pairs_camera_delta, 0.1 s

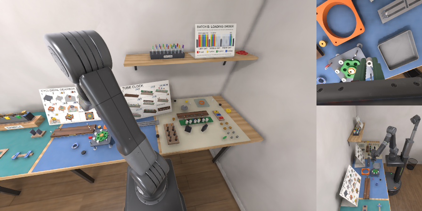R -320 124 730, 0 75 66, 98 14 -16, 14. Base. Head -9 41. Camera 723, 0 -75 -66

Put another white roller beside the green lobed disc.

position x=-43 y=+7 z=+0 rotation rx=-0.1 ry=-0.3 rz=+0.3 grip=-13 | base forward=+0 left=+0 turn_left=+0.0
